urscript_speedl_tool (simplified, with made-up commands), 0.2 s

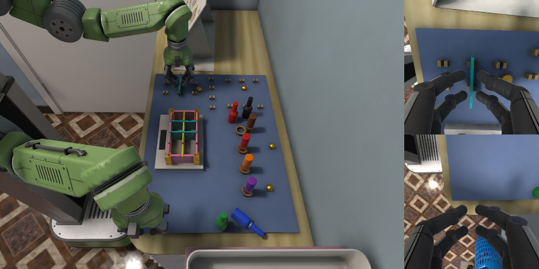R -110 572 139, 0 100 0, 100 0 1, 11, tips 18 -14 147, 18 13 146, -18 14 146, -18 -14 146. L -66 633 658, 0 100 0, 100 0 1, 15, tips 18 15 146, 18 -16 146, -18 -14 147, -18 15 147. Base. Camera 1570, 2 83 55, 100 -2 0

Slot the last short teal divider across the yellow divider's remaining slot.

right: speedl(in_tool([0.000, 0.000, 0.000, 0.00, 0.00, 0.00]), a=5)
right: rq_move(232)
right: set_thumb([0.000, 0.000, 0.000])
right: set_index([0.000, 0.000, 0.000])
right: set_middle([0.000, 0.000, 0.000])
right: set_ring([0.000, 0.000, 0.000])
left: speedl(in_tool([-0.001, -0.001, 0.018, 0.00, 0.00, 0.00]), a=5)
left: rq_move(239)
left: set_thumb([0.000, -0.008, 0.000])
left: set_index([0.000, 0.010, 0.000])
left: set_middle([0.000, 0.015, -0.005])
left: set_ring([0.000, -0.016, -0.005])
set_base([0.000, 0.000, 0.00])
